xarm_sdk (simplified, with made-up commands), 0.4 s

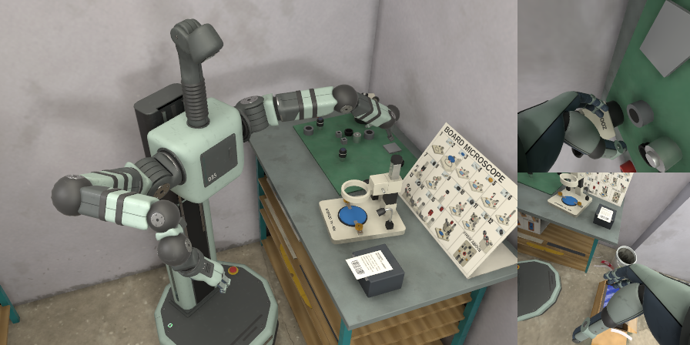R 379 -305 254, -48 5 -88, 71 60 -36, 81, tips 13 -10 103, 18 89 104, 3 90 105, -11 90 102. L 220 749 82, -72 -2 -70, -1 -100 3, 53, tips 13 -7 104, 20 -72 105, 5 -72 105, -8 -34 55. Base. Camera 1007 -756 1209, -53 56 -64, 75 67 -4
right.set_servo_cartesian([378.6, -304.9, 254.0, -158.0, -18.9, 122.7])
right.set_gripper_position(850)
right.move_thumb(12.5, -10.3, 103.3)
right.move_index(17.7, 89.0, 104.3)
right.move_middle(3.3, 89.5, 105.3)
right.move_ring(-10.5, 89.9, 102.2)
left.set_servo_cartesian([219.5, 749.4, 82.4, 177.2, 45.7, -2.7])
left.set_gripper_position(556)
left.move_thumb(12.5, -6.8, 104.2)
left.move_index(20.4, -72.3, 104.9)
left.move_middle(5.1, -71.9, 105.1)
left.move_ring(-8.3, -33.9, 55.4)
base.move(0.0, 0.0, 0.0)

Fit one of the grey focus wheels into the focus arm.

right.set_servo_cartesian([378.5, -305.1, 253.9, -158.0, -18.9, 122.7])
right.move_thumb(12.5, -10.2, 103.3)
right.move_index(17.8, 89.0, 104.3)
right.move_ring(-10.6, 89.9, 102.2)
left.set_servo_cartesian([216.5, 751.6, 71.6, 178.9, 46.0, -0.8])
left.set_gripper_position(555)
left.move_thumb(12.1, -6.9, 104.2)
left.move_index(20.4, -72.5, 104.9)
left.move_middle(5.1, -71.7, 105.2)
left.move_ring(-8.3, -33.9, 55.0)
